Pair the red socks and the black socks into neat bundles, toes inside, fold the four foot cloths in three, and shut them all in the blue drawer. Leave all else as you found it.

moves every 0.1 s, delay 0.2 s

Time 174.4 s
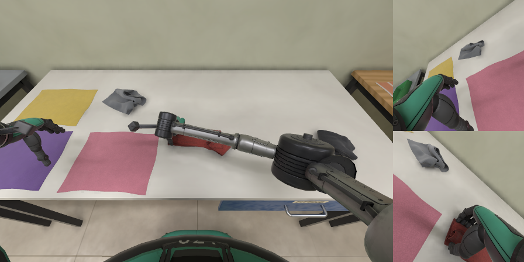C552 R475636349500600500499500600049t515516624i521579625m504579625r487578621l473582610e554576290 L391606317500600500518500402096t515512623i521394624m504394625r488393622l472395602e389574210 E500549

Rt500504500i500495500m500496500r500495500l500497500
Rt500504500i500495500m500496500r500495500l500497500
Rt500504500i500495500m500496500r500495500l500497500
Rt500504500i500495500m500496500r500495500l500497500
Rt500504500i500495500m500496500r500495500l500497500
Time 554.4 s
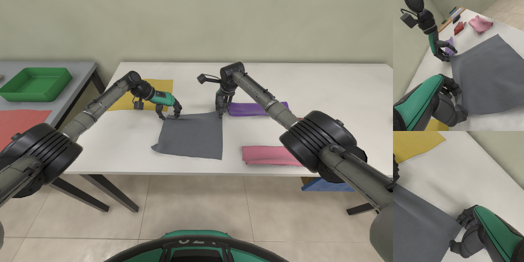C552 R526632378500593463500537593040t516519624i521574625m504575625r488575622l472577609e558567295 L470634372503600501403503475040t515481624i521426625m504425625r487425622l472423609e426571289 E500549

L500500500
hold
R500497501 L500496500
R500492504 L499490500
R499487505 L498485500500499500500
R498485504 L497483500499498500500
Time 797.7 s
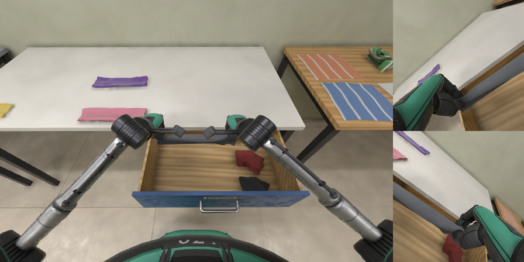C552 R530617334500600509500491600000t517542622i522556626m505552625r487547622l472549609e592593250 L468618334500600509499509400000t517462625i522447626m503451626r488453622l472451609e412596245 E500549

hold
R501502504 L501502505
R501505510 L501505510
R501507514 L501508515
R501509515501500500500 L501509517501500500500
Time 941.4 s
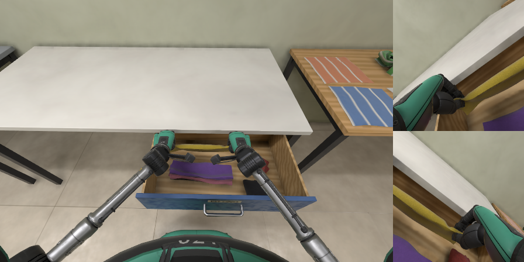C552 R537650345500594534500466594000t515535625i521550626m505551627r487547622l472549610e574603230 L474651345500594533500533406000t516460625i522446627m503450625r487453621l472451609e423602239 E500549

R500523507505500500500e485503502 L499524508505499500500e515504501
R500521508505501500500e487502505 L499522507505500500500
R500520508504501500500e490502508 L500519507504500500500
R500519508503500500500e492501510 L500518508503500500500
R500516508503500500500e494501511 L500516508503500500500
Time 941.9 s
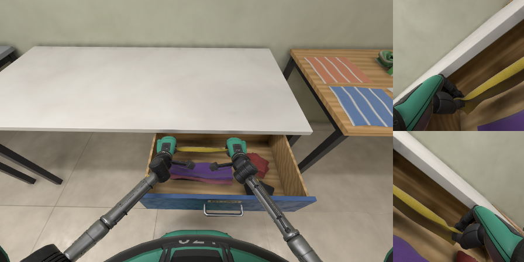C552 R537663350500591542500458591000t515536625i521550626m505551627r487547622l472549610e567605232 L474664350500591542500542409000t516460625i522446627m503450625r487453621l472451609e430603240 E500549

R500513508503500500500e495500511 L500514508e509500509
R500512507e495500510 L500512507502500500500e504499511
R500509506501500500500e495500509 L500508506e502498511
R500505503e497500505 L499505504e501499506
R500501501e499500502 Le501500503
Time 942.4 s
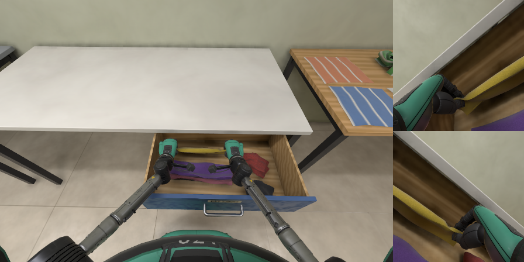C552 R537670354500589545500455589000t515536625i521550626m505551627r487547622l472549610e564605237 L474671354500589545500545411000t516460625i522446627m503450625r487453621l472451609e434603245 E500549

hold
hold
hold
R500500500
hold
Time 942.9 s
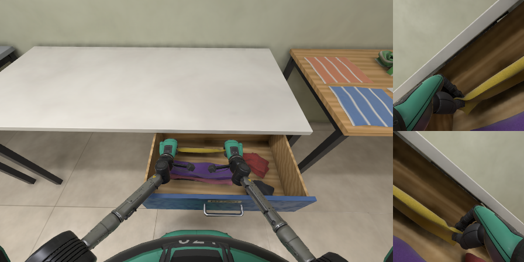C552 R537671354500589545500455589000t515536625i521550626m505551627r487547622l472549610e564605238 L473672355500589545500545411000t516460625i522446627m503450625r487453621l472451609e435603245 E500549

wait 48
R500502500 L500502499
R499505500e503499504 L499504499
R499506500499500500500 L499506498499500500500
R500506499497500500500 L500507497497500500500
R500506496496500500500 L500507494496500500500
R501506493496500500500 L500505492495500500500
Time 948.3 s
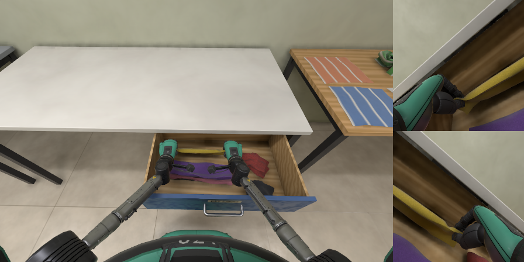C552 R536673354500590544500456590000t515536625i521550626m505551627r487547622l472549610e565605240 L473674354500590544500544410000t516460625i522446627m503450625r487453621l472451609e435603246 E500549

R501505491495500500500 L500505491495500500500
R500505490494500500500 L500505492495500500500
R500504492494499500500 L500504492495500500500
R500504493495499500500 L500504493495500500500
R501503494495500500500 L500504493495500500500
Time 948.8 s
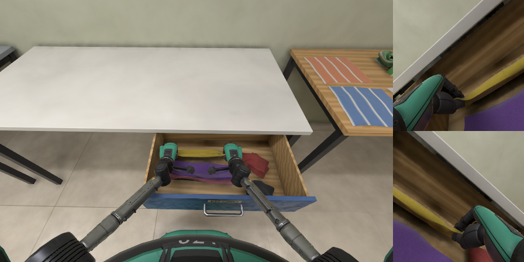C552 R537676350500594535500465594000t515536625i521550626m505551627r487547622l472549610e569604240 L473677349500594535500535406000t516460625i522446627m503450625r487453621l472451609e434603245 E500549

R500503493495500500500 L500503494495500500500
R500502495496500500500 L500502495496500500500
R500502496497500500500 L500501497497500500500
hold
hold
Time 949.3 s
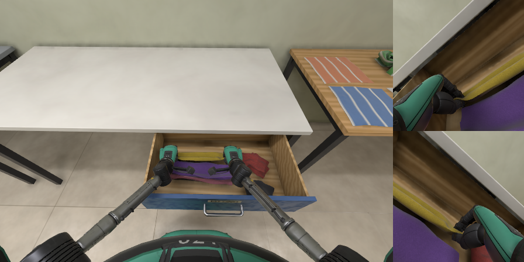C552 R537678347500596528500472596000t515535625i521550626m505551627r487547622l472549610e572603240 L473679346500596528500528404000t516460625i522446627m503450625r487453621l472451609e432603245 E500549

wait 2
R500500501 L500500501
R500500503 L500500503
R500500505501500500500 L500500505501500500500
R500499506 L500500506
R500499506501500500500 L500500506501500500500
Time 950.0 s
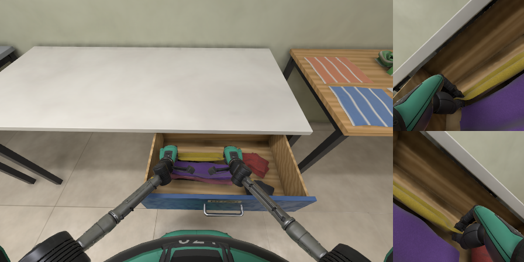C552 R537678347500596528500472596000t515535625i521550626m505551627r487547622l472549610e572603241 L473679347501596528500528404000t516460625i522446627m503450625r487453621l472451609e432603246 E500549

R500500506501500500500 L499499507
R500500506502500500500 L500499507502500500500
R500499506 L500499507
R500500505 L500500505
R500500504 L500499504
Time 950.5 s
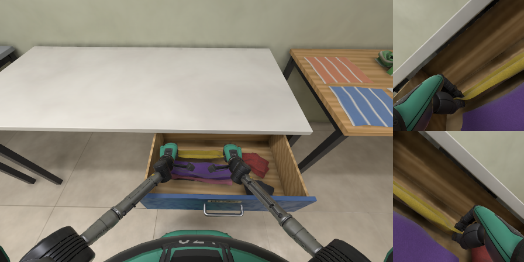C552 R537678351500595530500470595000t515536625i521550626m505551627r487547622l472549610e570603243 L473679350501595530500530405000t516460625i522446627m503450625r487453621l472451609e434603248 E500549

R500499502501500500500 L499500502
hold
hold
R500500500
L500500500
